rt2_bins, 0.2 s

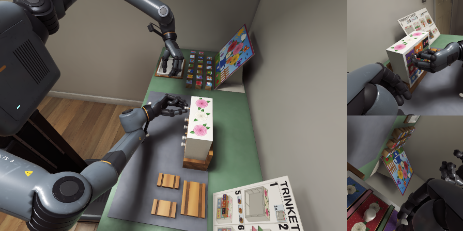R 578 114 198, 100 -7 -3, 7 100 0, 7, tips 16 34 123, 24 58 125, 6 57 125, -14 43 56. L 501 303 240, -27 -32 -91, -76 65 0, 25, tips 17 -26 123, 25 -67 125, 6 -67 124, -13 -40 66. Base. Camera 547 -357 719, -1 64 -77, 100 4 2

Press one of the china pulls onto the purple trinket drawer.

0 129 128 128 128 128 128 255 128 128 128 128 128 128 128 128 128 128 128 128 128 128 128 128 128 128 188 128 128 128 128 128 128 128 128 128 128 128 128 128 128 128
